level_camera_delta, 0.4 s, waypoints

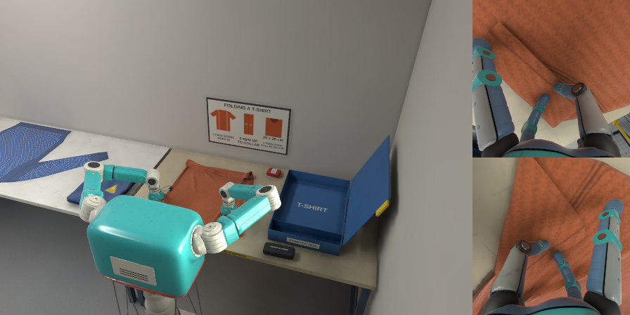R -47 1441 1453, 1 100 1, -94 0 34, 12, tips 0 -13 123, 91 0 113, 0 13 123, -93 0 111. L -442 1441 1559, 0 100 0, 94 0 -35, 13, tips 0 14 123, 96 0 109, 0 -13 123, -93 0 111. Base. Camera 1456, 0 58 82, 100 1 0

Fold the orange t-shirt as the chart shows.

R496504493500501500507t500499501i504500497m500504502r497500497 L497501496500501501503t500500500i500500500m500498500r496500496 B500500500
